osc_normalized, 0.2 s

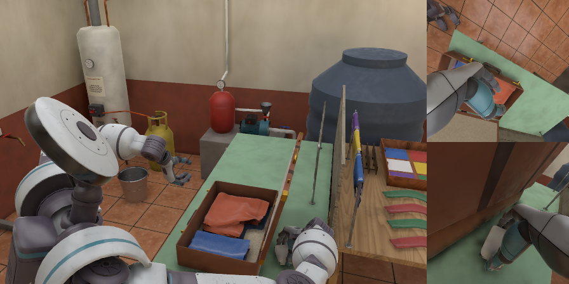R 824 -1 33, -23 15 -96, 46 89 2, 91, tips 22 -2 154, 30 109 155, 5 108 155. L 598 410 323, 93 20 -30, 30 6 95, 36, tips 21 -30 153, 29 -86 154, 6 -86 155. Base. Camera -22 -799 1114, 48 76 -44, 84 -54 -2

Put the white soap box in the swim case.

[-0.011, -0.102, 0.098, 0.000, 0.000, 0.000, -0.28, 0.000, 0.000, 0.000, 0.000, 0.000, 0.000, 0.000, 0.000, 0.000, 0.000, 0.000, 0.000, 0.000, 0.000, 0.000, 0.40, 0.000, 0.000, 0.000, 0.000, 0.000, 0.000, 0.000, 0.000, 0.000, 0.000, 0.000, 0.000]
